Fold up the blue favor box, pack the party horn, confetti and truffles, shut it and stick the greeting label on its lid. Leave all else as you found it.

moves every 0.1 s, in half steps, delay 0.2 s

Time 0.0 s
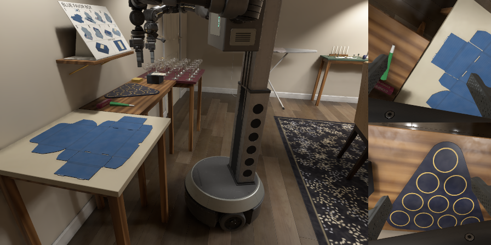C525 R444566645500600500509500400110e485473683 L443552533500600500509500400110e467473479

hold
R503504473500488500500 L494514478497524501500e503488488
R506512429501468503500 L483538443496560505500e503498467
R508520393503454503500 L475556416495588507500
R509520380503450503500 L472564406495598507500
R507520379503448503500 L470564407496598509500
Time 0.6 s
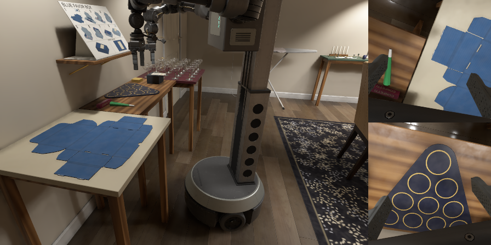C525 R445567637499600500523500403110e482473680 L442556527498600498483498401110e468471477

R508520382500448504500e440504412 L470562411496600509500
R511522387500448504500 L472560417498600510500
R511520385500448504500 L473560415500600511500e521518424
R510522383500448504500 L474562413502598512500e525516426
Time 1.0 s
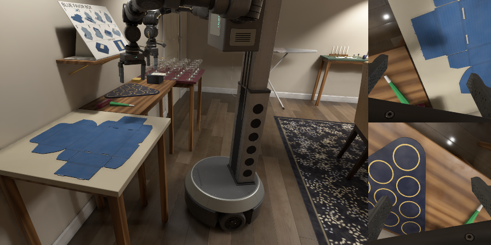C525 R447571613496600501555503416110e469474665 L436569509492600499425493434110e470476463

R509520380501450503500 L472560412504598510500
R508520382498450504500e464514394 L480546435503576508500
R508520382498448504500e470512396 L491522466502540505500
R509522385498448504500e477514395
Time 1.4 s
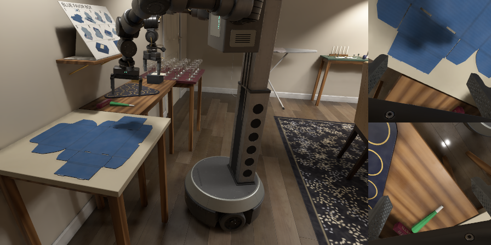C525 R449576590493600500580505441110e460477645 L430581492487599508401488494110e474480449

R512524390498450504500e484520398
R509520385498448506500e490516394
R510520383498450506500e495518403
R508516408498462504500e499514424
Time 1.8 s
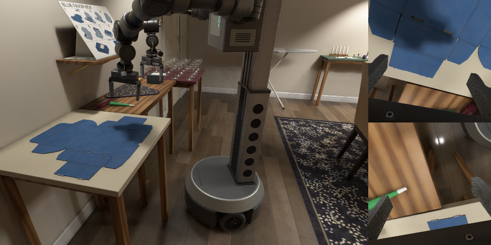C525 R451580567492600497596507472110e455479624 L430583490486599510401486504110e476481445

R504508454497480501500
hold
L500498504
R500500504500502500500
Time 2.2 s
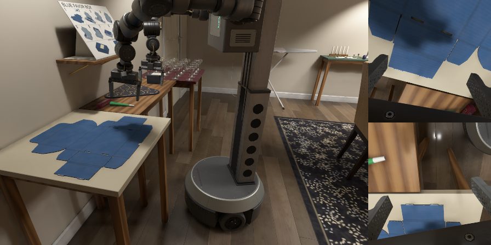C525 R452583552491599494599509494110e455482609 L430583489486599510401486504110e476481445

hold
hold
hold
hold
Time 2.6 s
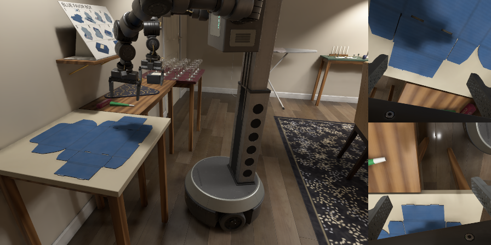C525 R452583552491599494599509494110e455482609 L430583490486599510401486504110e476481445

R501498503
hold
hold
R500500500
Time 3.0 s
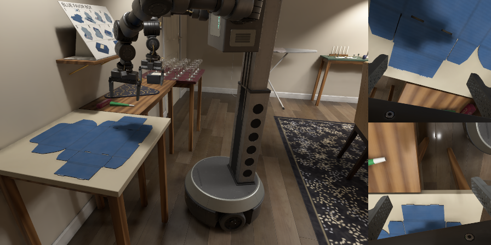C525 R452583552491599494599509494110e455482609 L430583490486599510401486504110e476481445

hold
hold
Re500500500 Le499500502
hold
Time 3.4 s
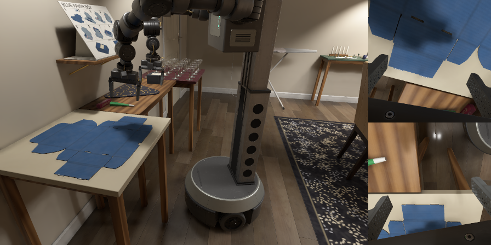C525 R452583552491599494599509494110e455482609 L430583490486599510401486504110e476481445

R500498500
hold
Re501502503 L500498500e501506498
Re501506503 Le502510496
Re500508504 Le503510497
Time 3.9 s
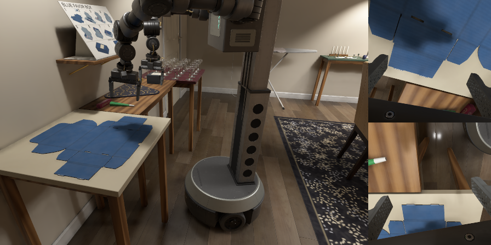C525 R452582552491599494599509494110e455482609 L430583490486599510401486504110e476481445

Re503506503 Le503508497
Re503508503 Le503510497
Re502506505 Le503510497
Re502506505 Le503510497
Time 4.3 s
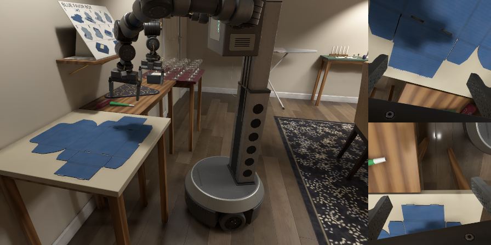C525 R452583552491599494599509494110e455483610 L430583490486599510401486504110e476483444

Re505508504 Le505514498
Re505510504 Le505514498
Re506510507 L500498500e505514498
Re506510507 Le507514499
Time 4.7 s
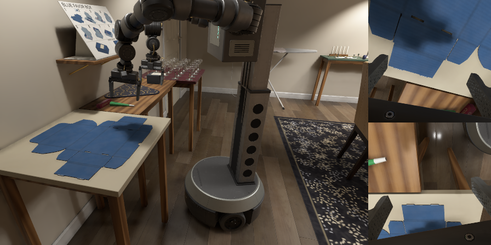C525 R452583553491599494599509494110e455485611 L430583490486599510401486504110e477485443

Re507512505 Le507516499
R500498500e507512505 Le507516499
Re507512505 Le506516500
Re508512506 Le506516500
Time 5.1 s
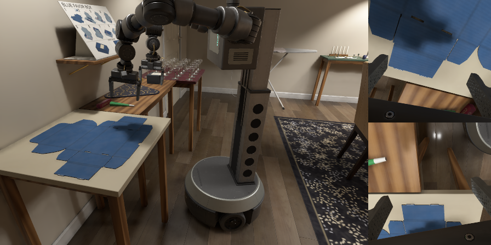C525 R452582553491599494599509494110e457487612 L430583490486599510401486504110e479488443

Re508512506 Le508516501
Re508512506 Le508518501
Re510512506 Le508518501
Re511514505 Le508518501
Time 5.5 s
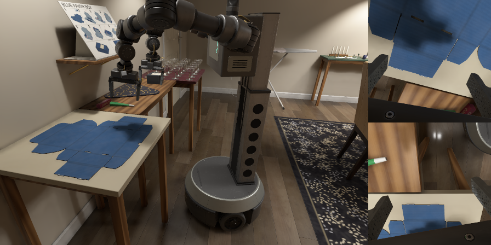C525 R452582553491599494599509494110e458489613 L430583490486599510401486504110e480491443

Re511514505 Le509518504
Re511514505 Le509518504
R500500500e511514505 Le509518504
Re511516505 Le509518504
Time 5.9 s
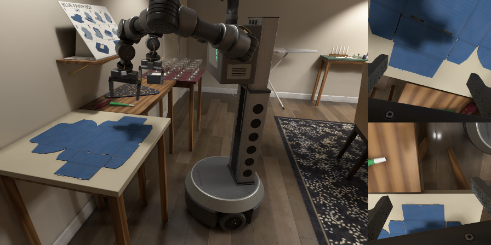C525 R452582553491599494599509494110e460492614 L430582490486599510401486504110e482495443

Re513516505 Le508518506
Re514516504 Le508518506
Re512512503 Le507516505
Re508510501 L500500500e505512504
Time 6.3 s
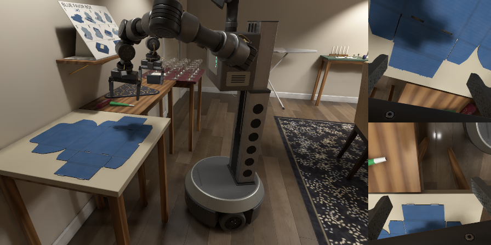C525 R452582552491599493599509494110e463495615 L430583490486599510401486504110e484498443

Re506508502 L500502500e503510503
R500502500e504508502 Le503510503
R500502500e504506500
Re504504500
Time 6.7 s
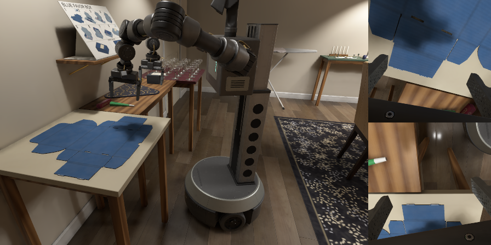C525 R452582553491599494599509494110e464497616 L430583490486599510401486504110e485501444

hold
hold
hold
hold
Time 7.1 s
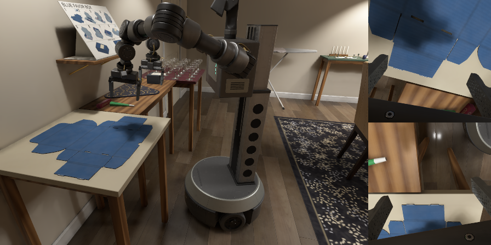C525 R452582552491599494599509494110e465498616 L430583490486599510401486504110e486502444

B499500501
B495500507
B486500519
R503500497 B474499534
L508496497 B464498549
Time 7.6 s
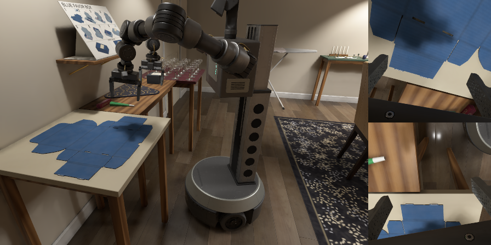C525 R453583551491599493600508495110e466498615 L431583488486599509401486503110e487502443

L509496495 B455498561
R505496498 B448497568
B444496573
L504498502 B442496578
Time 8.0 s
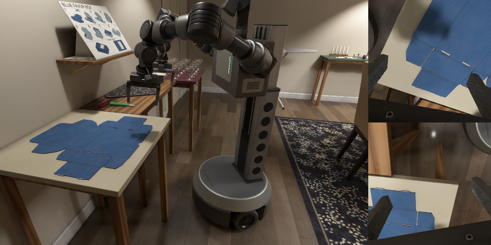C525 R470583536492599492599508509110e472498603 L458583470485599508402486488110e515502435

R502500501500498500500 B442496577
B442496576
B446496570
B453497561
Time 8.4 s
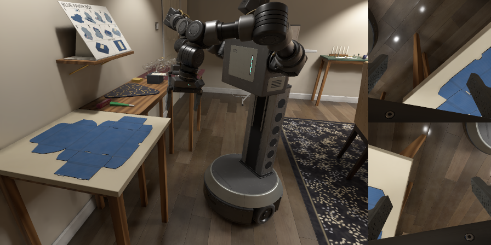C525 R500583518494599491594508532110e486498585 L503583452484599504407486467110e565502430

B461498550
L493502501 B470499538
B480499525
R497500501 L495502502 B492499512
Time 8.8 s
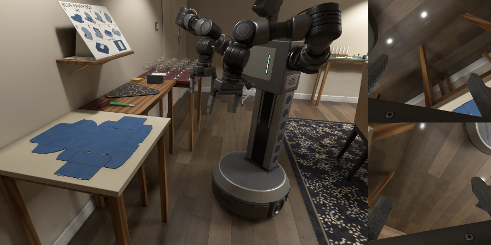C525 R525582510496599490588509547110e501498572 L539583445483599501414486452110e607502434

R495502502500502500500 L493502501 B503500507
B513500511
B522500521
R500500496 L502502494 B531500530
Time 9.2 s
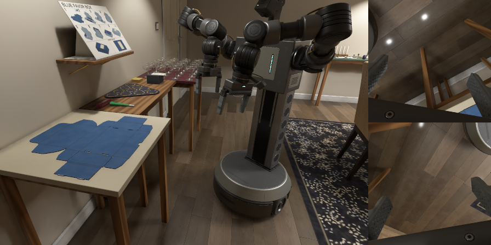C525 R529582509496599490586509550110e505498569 L545582444483599500415486449110e617502436

R502500494 B539501539
B547502547
B554502552
B560503555
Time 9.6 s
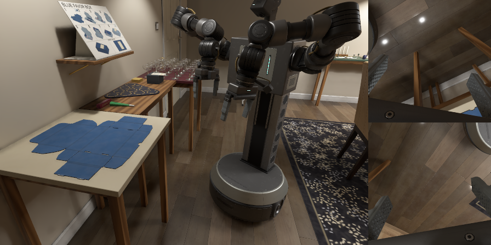C525 R525582491497599489582509557110e497498552 L547582428483599499420486442110e618502428

L501502498 B565503561
B569504565
R503500499500498500500 B573505569
B574505571
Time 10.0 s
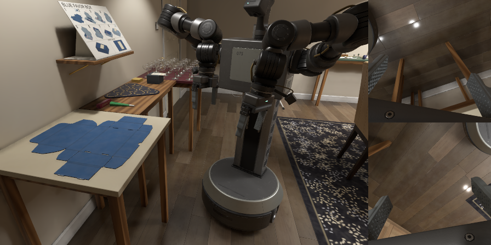C525 R521583458498599489572509569110e485498516 L553583400484599496430486430110e623502412

B574505569
R502498501 B575505568
B572505566
B570504564
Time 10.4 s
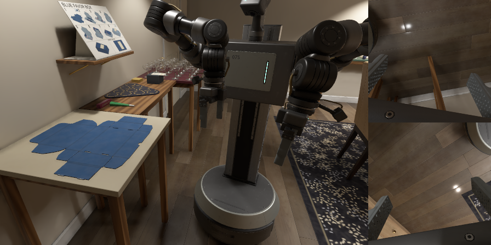C525 R525583418501599489556509583110e477498467 L567583366485599493446486417110e634502393

B566504559
B560504555
B554503550
B547502541
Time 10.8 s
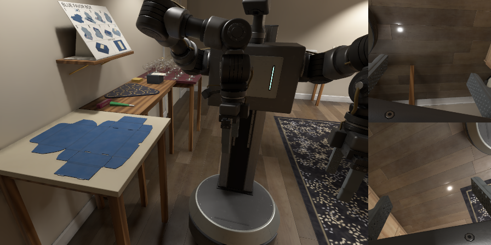C525 R535583382503599489540509591110e479498421 L586583339486599491462486409110e647502377

L498496504 B540502535
B531502529
B522501520
R500498504 B513501510
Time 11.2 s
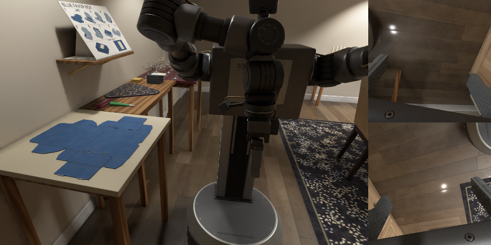C525 R545583359504599490529508595110e485498390 L601583323487599489473486405110e657502368

R496498505 L496496505 B505501503
B501501496
R497498503500502500500 B500501489
B501501482
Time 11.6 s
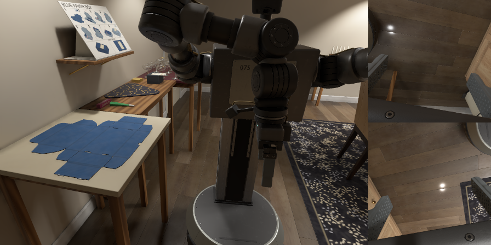C525 R547583354504599490526509596110e488498380 L603583319487599489475486404110e660502364

B502501474
L498500499501502498500 B503501466
R497500501 B504501458
L496498500 B504501452
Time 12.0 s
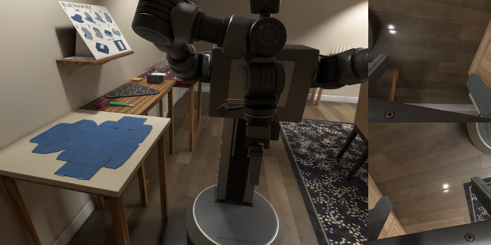C525 R540583355503599490533508594110e483498384 L595583317487599489470486406110e655502360

L497500501 B505501446
B505501440
B506500435
R497500501 L497500501 B506500429
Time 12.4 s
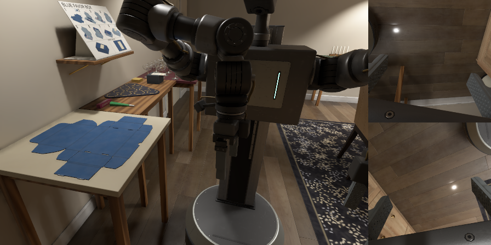C525 R523583359502599489545509589110e472498395 L572583314486599492456486411110e638502348

B507500425
B508500420
B508500416
B508500412
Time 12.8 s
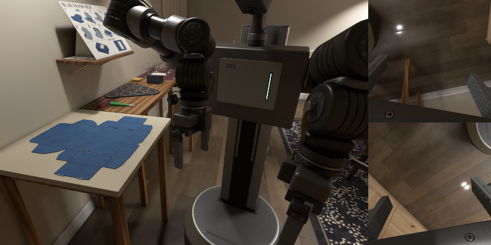C525 R501583369500599489562508578110e458498413 L540583315485599495439486422110e613502336

B508500412
L499498502 B509500410
B509500408
B509500407
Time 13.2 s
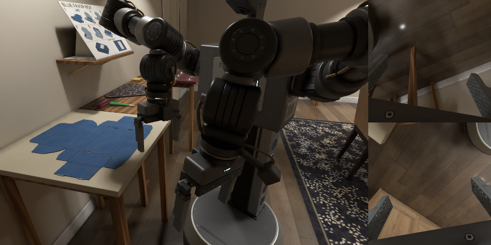C525 R478583386497599490579508561110e447498439 L502583324484599498422486438110e578502327

B508500407
B508500409
B508500411
B509500413
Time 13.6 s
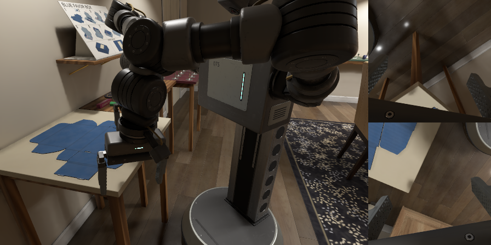C525 R458583410495599491592508538110e442498469 L465583344484599503409487460110e540502327

B508500415
B508500418
B508501422
B507501426
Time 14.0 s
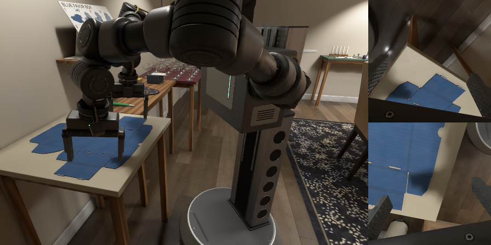C525 R446583436493599492598508515110e444498498 L437583370485599506402487483110e506502336

B506501430
B506501437
L503498499 B506501443
R501500498 B505501449
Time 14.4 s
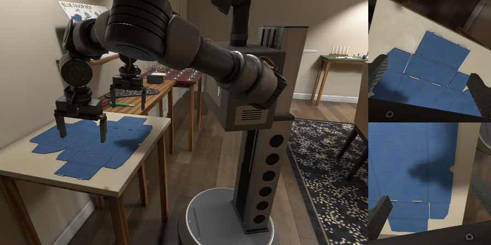C525 R441583460491599494600508496110e452498521 L419583397487599509401486503110e479502351

L502500496 B505501456
B504501463
R501498498 B504501470
B503501478
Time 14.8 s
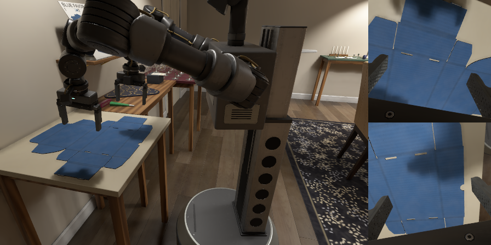C525 R440583476490599495598508482110e460498536 L410583416488599511402486516110e462502364

B502501486
R499500497 L502500496 B501501493
hold
R501500498
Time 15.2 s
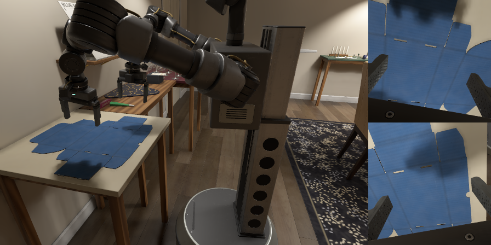C525 R440583483490599495597508476110e464498543 L407583426489599511403486522110e454502371

hold
hold
hold
R474532489496500498488 L500522506502500496487 B500500500
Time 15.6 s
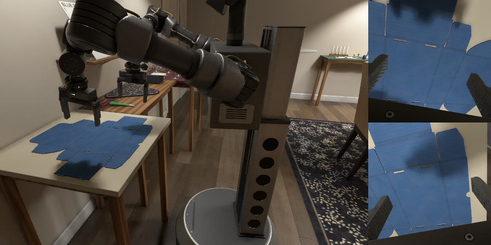C525 R440583483490599496597508476110e464498543 L407583425489599511403486522110e454502371

R445566477493500497476 L498546514506502492475
R428590470491500496500 L495562517507502488500
R424590470491500496467 L492562518507502488462
R428588470491500496500 L497558518505502487500
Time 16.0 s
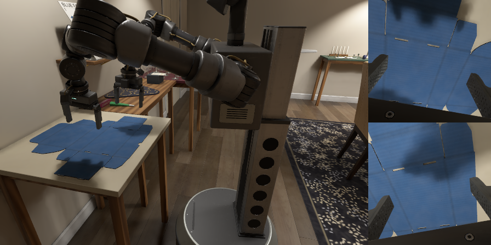C525 R434591480492599493597506476099e461503541 L407588427492599514403489523110e452505371

R430586471490500498484 L499556519506502490460
R430586471492500499500e480568455 L497556518506502490500
R432582471492500499500e484566450 L496554516506502490461
R452562480494500500500e490552463 L498536510
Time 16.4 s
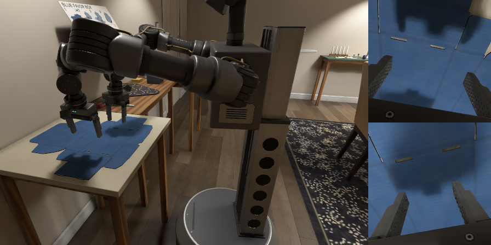C525 R419608474495599486597502476062e455519534 L406600430501598518403496524092e448514374

R478540491e494534482
R494522498
R500514500
R500512500
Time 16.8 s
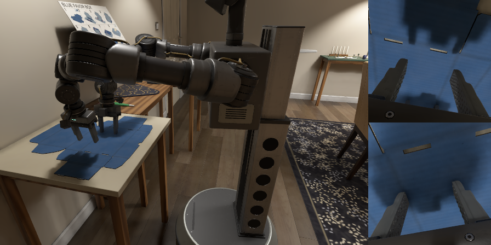C525 R411620471496599483597500476062e453529527 L406606432505598520403500524060e446520377

R504512500
R523512497
R544512493
R563512490
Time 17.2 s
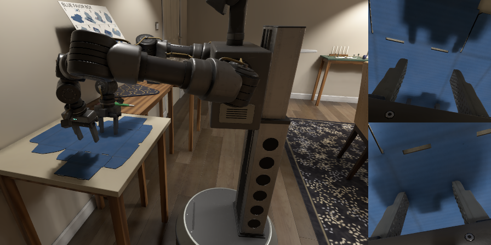C525 R411620471495598483597501476061e453530527 L406606432504598520403499524060e446520377

R567512489
R567512489
R562512491e501500513
R544512493
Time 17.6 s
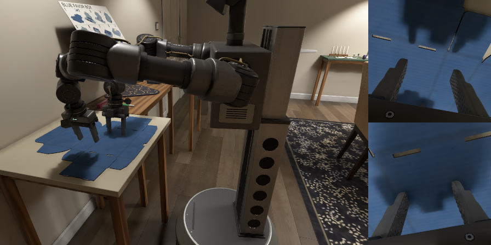C525 R422620469495598483597501475060e453529531 L406606432504598520403499524060e446520377

R523512497501498498500
hold
hold
R505486498 L501524533498502499500
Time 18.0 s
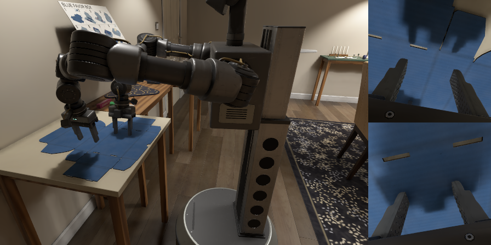C525 R428620468496598483597500476061e453528533 L406606432504598520403499524060e446520377

R510464498501500503500 L504548562496504500500
R524458495501500507500 L506560578496504500500
R542472492503502512500 L505552570495504502500e487528568
R559486484506502518500 L505538545
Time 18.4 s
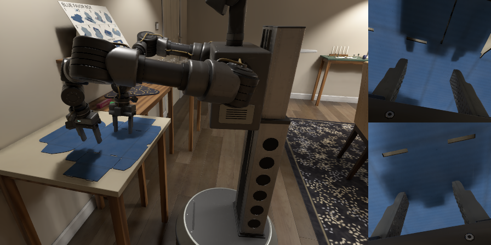C525 R430616468494599484597501476062e454526533 L406612440505598518403500526060e444523382

R567494480509502521500 L502528520
R569498481509502521500e504474454 L499520502
R567500480509502521500 L500516500
R569500481509502521500 L502512501
